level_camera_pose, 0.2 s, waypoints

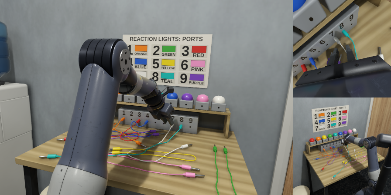R 109 282 855, 45 75 49, 73 0 -68, 26. Base. Camera 1175, 1 20 98, 100 -3 0
R527571464545575549573500432026 B500500500

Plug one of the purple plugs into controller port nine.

R521571463556575536554500416026
